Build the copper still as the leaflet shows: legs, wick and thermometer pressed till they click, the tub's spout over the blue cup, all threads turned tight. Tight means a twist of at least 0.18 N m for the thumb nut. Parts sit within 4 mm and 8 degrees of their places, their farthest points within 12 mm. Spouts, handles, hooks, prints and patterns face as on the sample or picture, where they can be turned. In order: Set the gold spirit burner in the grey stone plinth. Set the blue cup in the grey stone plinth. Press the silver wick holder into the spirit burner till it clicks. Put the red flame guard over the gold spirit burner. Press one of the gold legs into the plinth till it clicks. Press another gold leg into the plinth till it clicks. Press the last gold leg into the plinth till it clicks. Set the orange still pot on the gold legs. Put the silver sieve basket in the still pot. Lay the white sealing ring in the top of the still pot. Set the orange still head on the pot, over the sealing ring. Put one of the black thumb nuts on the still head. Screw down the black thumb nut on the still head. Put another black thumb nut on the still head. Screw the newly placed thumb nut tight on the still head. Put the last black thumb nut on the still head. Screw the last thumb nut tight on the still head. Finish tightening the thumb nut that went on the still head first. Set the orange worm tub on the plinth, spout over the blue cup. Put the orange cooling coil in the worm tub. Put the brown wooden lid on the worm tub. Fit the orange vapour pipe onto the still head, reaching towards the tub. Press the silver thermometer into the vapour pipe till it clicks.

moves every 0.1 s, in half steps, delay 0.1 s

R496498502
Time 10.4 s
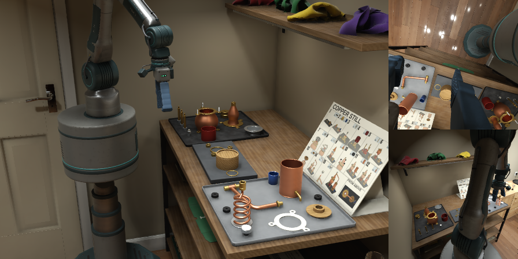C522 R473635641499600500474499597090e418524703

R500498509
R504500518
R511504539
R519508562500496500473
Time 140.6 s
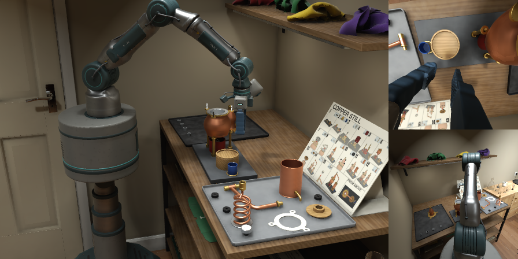C522 R549674673500600504519496598036e473555697

hold
hold
R496498502
hold
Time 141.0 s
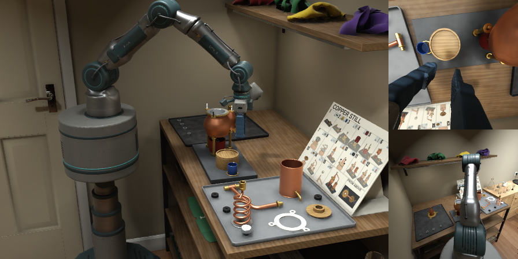C522 R549675673501600503519497598036e474556697

hold
B500495500
B500485500
B500474500
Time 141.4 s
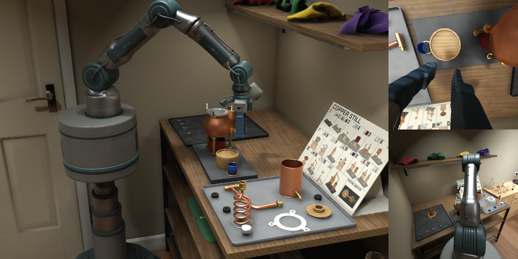C522 R549675671501600503519497598036e475556694

R498498496 B500464500
B500455500
B500446500
B500440500
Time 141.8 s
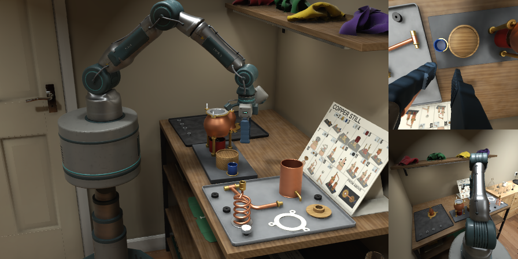C522 R554675654501600503519497598036e479556677

B500435500
B500431500
B500429500
B500429500
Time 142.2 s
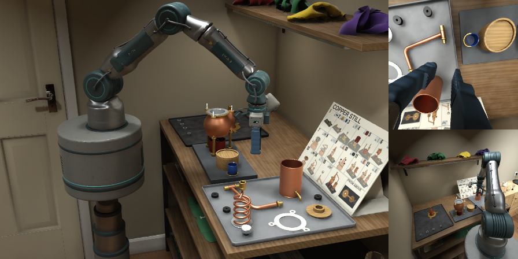C522 R561675626501600503519497598036e487556650

B500430500
B500433500
B500439500
B500446500
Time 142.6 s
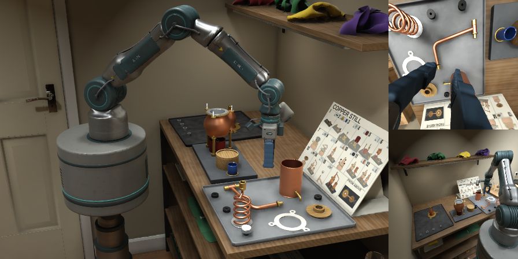C522 R569675599501600504519496598036e494556624

B500454500
B500463500
B500473500
B500483500
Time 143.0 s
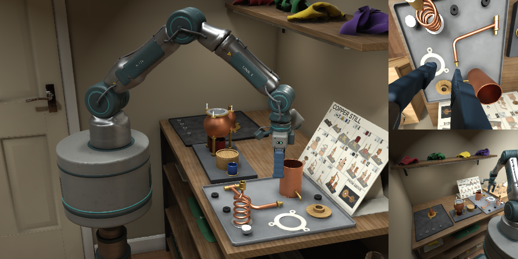C522 R573675585501600504519496598036e497556611

hold
hold
hold
hold
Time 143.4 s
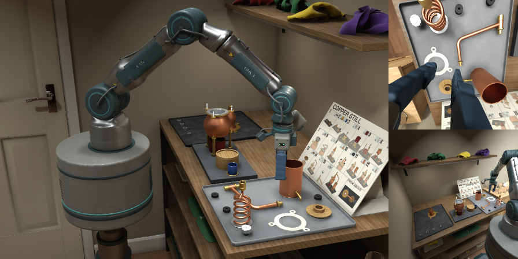C522 R573675583501600503519497598036e499556607

hold
R500504496
R503512492
R510530482500504500500
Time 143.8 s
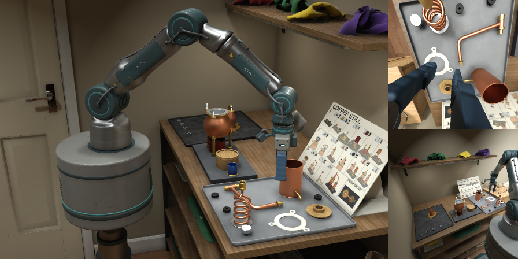C522 R574676582501600503519497598036e499556606

R518544472500508500500
R521562464502510499500
R524574461501512497500
R521580464501514497500
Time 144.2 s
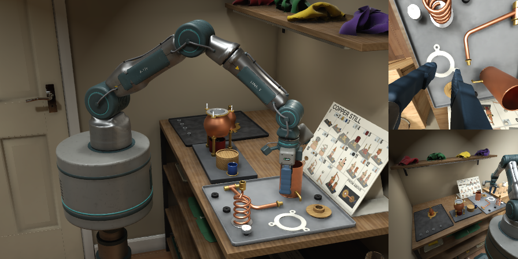C522 R578689575501600504525496597036e506568601

R517576475501512497500
R509566485499508498500
R503552492
R499534498
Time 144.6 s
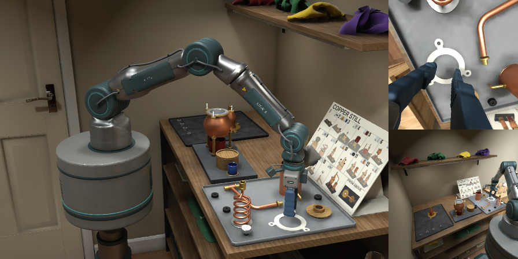C522 R581704571501600505531495595036e511580597

R498520501
R496508502
hold
hold
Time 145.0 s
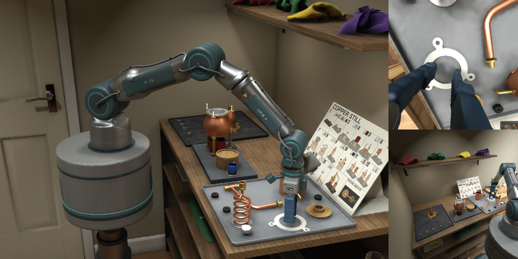C522 R581707571502600504531495595036e512581596

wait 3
R498498501
R499504503
R499508503
R499510503502502499500
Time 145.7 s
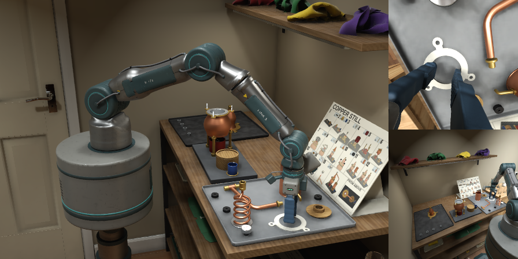C522 R581708571502600504531495595036e512582596

R501508502
R498508501500500500500
R499506503
R499506503
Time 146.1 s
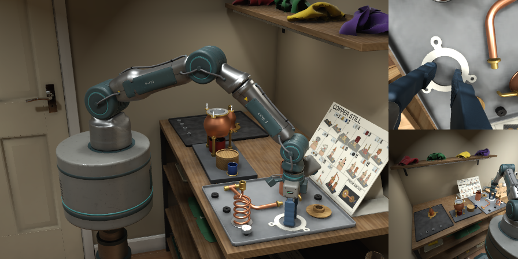C522 R582711571502600505531495595036e513584596

R498506501
R496504502
R498496501
hold
hold
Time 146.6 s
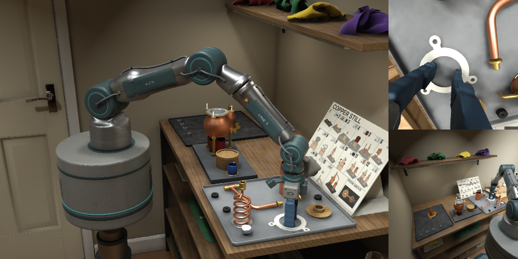C522 R582711571502600505531495595036e513585596

hold
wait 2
R496496506500500500514
R499496512
R498496510500496500500
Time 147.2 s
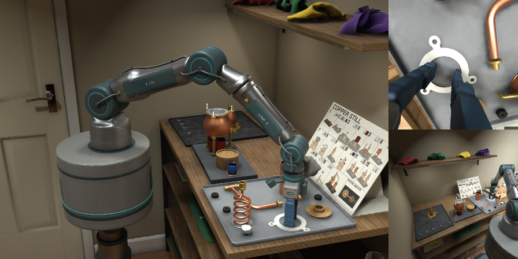C522 R582711572502600505531495595038e513584597

R497498503500490500500
R492502497500484500500
R493502494500480500500
R490502493500474500500
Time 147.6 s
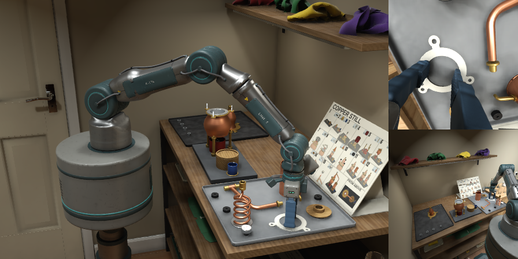C522 R582711572501600505524495597050e513584597

R490502492500468500500
R487502491500464500500
R486502489500464500500
R487500491500466500500
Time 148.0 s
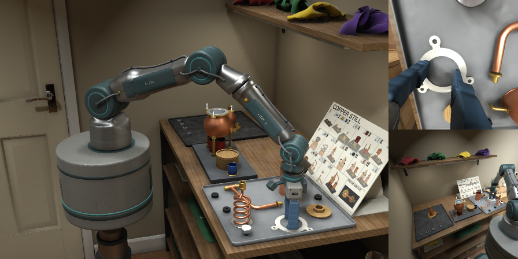C522 R580711569500600505498495600050e513584595

R489500490500470500500
R490500492500474500500
R490502493500480500500
R492502497500486500500
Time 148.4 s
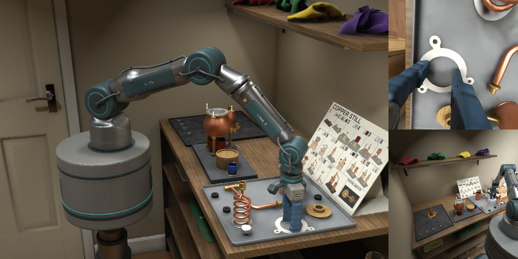C522 R578711567499600505480495598050e512584594

R495500498500490500500
hold
hold
hold
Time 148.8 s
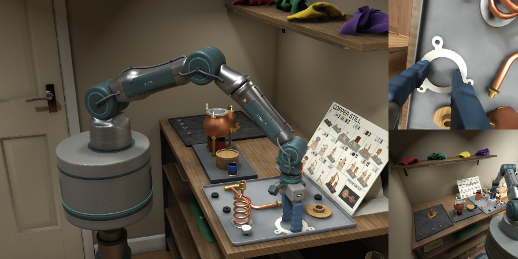C522 R578711567499600504475496597050e512584594

R496494502
R496486502
R498474501502504499500
R498466501500508500486
R499466498500512500500
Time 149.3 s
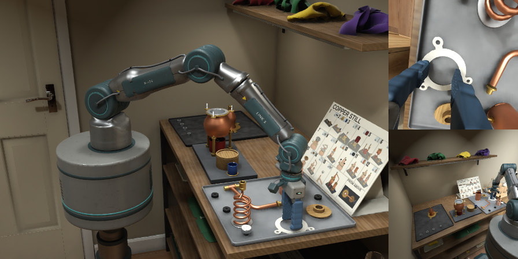C522 R578707567499600505478495597050e511582594

R502472499500512500500
R503490497500510500500
R504506498500506500500
R502514499
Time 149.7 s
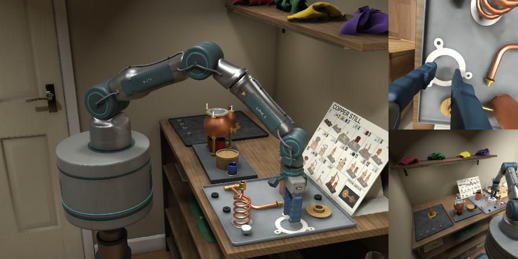C522 R579704566499600505484495599036e510580594

R500512500500502500500
R498506501
R496502502
R496498502
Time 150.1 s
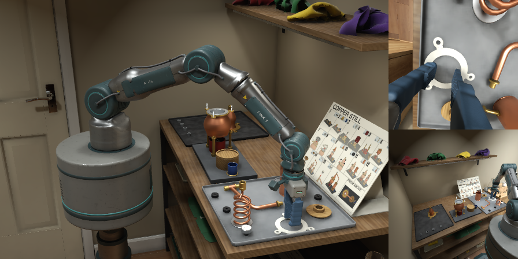C522 R579707566499600505486495599036e511583594

hold
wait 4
R498500501
R499504503
R499508503500502500500
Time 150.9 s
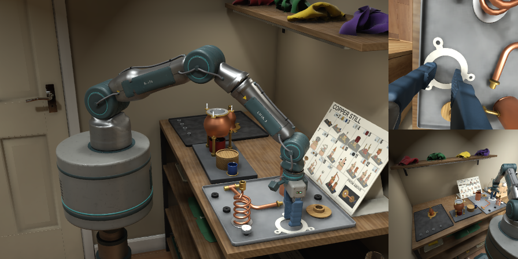C522 R579708566499600505486495599036e512583594

R499508503
R497508503
R497506503
R498506501
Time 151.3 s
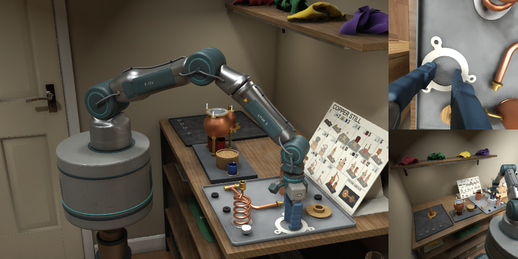C522 R579710566499600505486495599036e512585594

R498506501
R498506501
R498506501
R498496501
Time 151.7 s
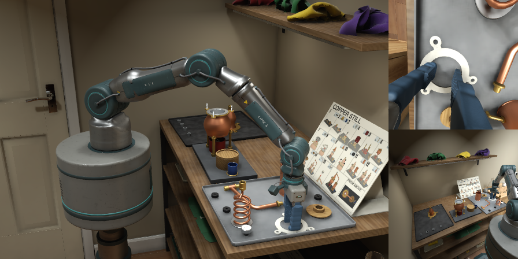C522 R580711566499600505486495599036e513586594

hold
hold
hold
hold
hold
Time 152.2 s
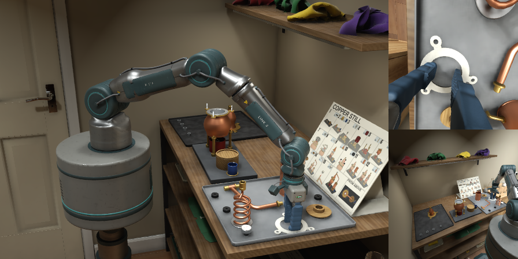C522 R580711566499600505486495599036e513586594

R497496508500502500514
R495496513
R492496512501500497500
R488498503501496497500
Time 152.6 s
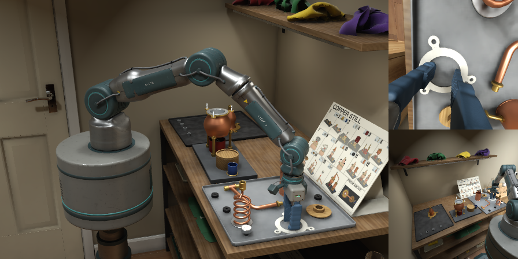C522 R579711568499600505487495599044e513585594

R481500497500492500500
R477502493500488500500
R475500494500488500500
R477500493500488500500
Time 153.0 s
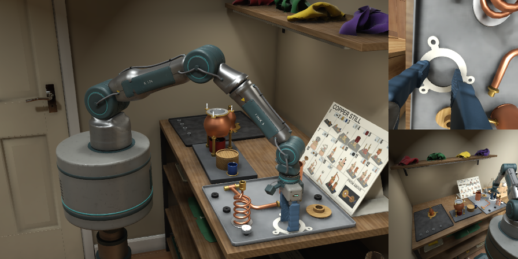C522 R576711567500600505480495598050e511582593

R482500495
R488500497501494502500
hold
hold
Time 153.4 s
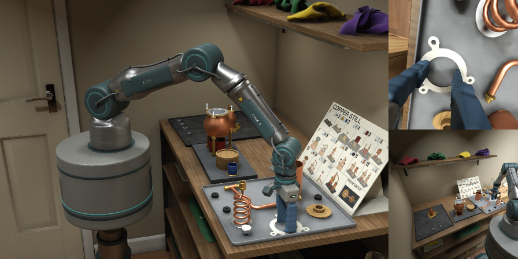C522 R574711566499600505476495597050e510581593

hold
R496494502
R496484502
R497472503
R495464509499502498512
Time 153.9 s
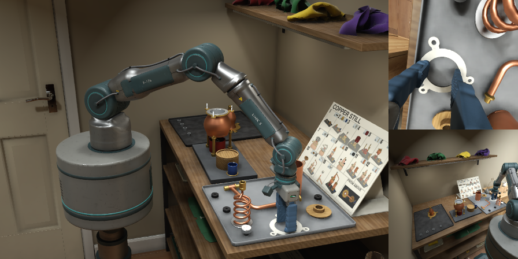C522 R573709566499600505476495597050e509580593

R494462525
R490464542497502499500
R488480556498502501500
R487496559497504499500
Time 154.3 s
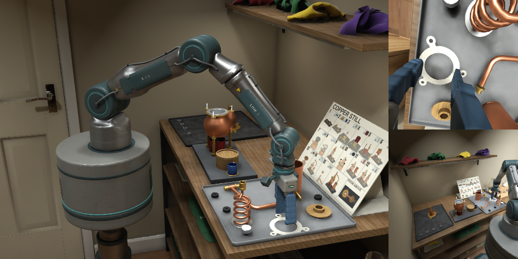C522 R572702572500600504477496597062e508572598

R492510545
R493516527
R496518511
R497516503
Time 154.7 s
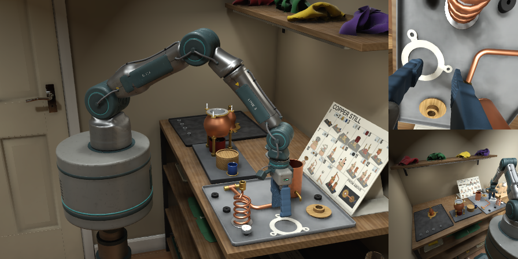C522 R571705579500600503478497598062e509572601

R496508502
R496502502
hold
hold
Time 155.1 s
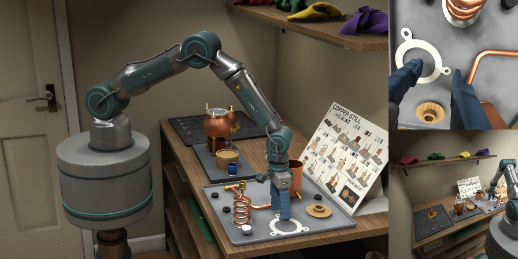C522 R571707580500600503478497598062e509573601

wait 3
R498498501498500501500
R499504503498502501500
R501508502
R500510500498502501500
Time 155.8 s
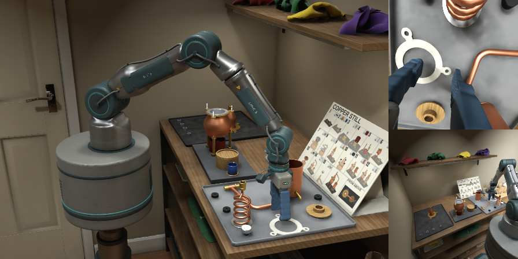C522 R571708580500600502479498598062e510574601

R498508501
R499508503500502500500
R498506501
R498506501
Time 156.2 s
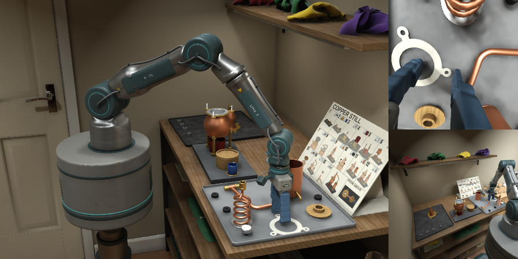C522 R571710580499600502480498598062e511576601

R498504501
R498504501
R498496501
hold
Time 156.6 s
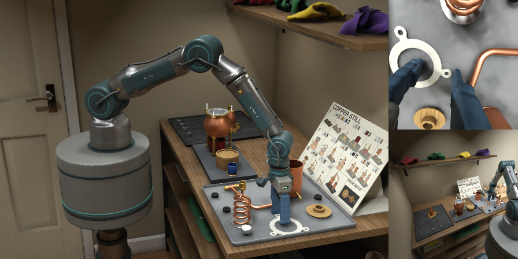C522 R571711579499600502480498598062e511576601

hold
R496498502
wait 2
R497496499
R498496496500498500500
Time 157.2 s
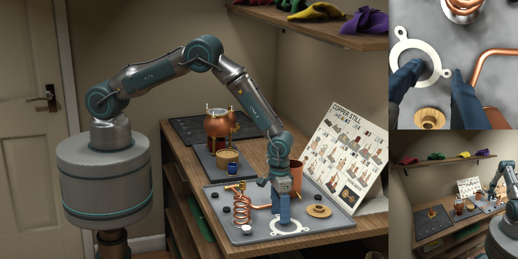C522 R571711579499600502480498598062e511576601

R499496494502496499500
R499496492502496499500
R499496492500496500500
R498498496500496500500
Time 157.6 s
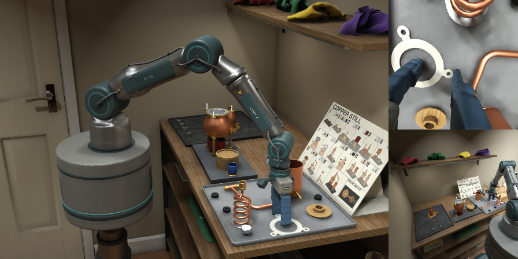C522 R571711578499600503478497598062e511576600

R500502496505496502500
R500504496512498503495
R500504496515500504500
R498500496516500502490
